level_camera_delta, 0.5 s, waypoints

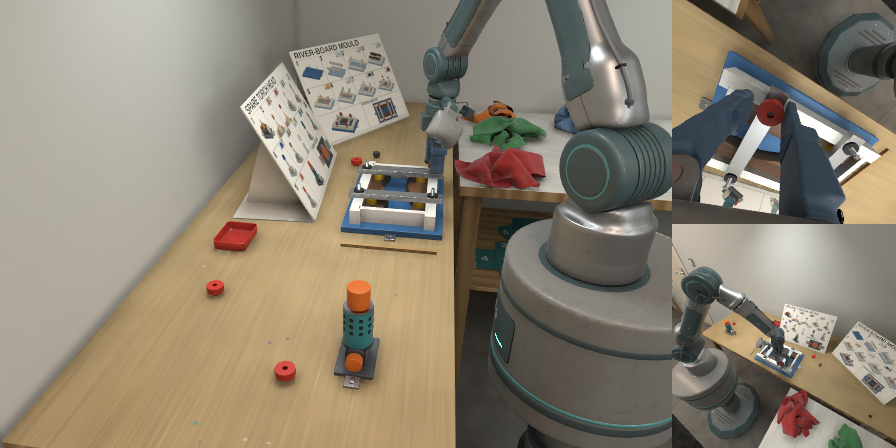R 240 520 1238, 0 100 0, 6 0 -100, 39. Base. Camera 598, 0 48 88, 100 0 0

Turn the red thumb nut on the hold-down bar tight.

R515501512500364500500 B500500500
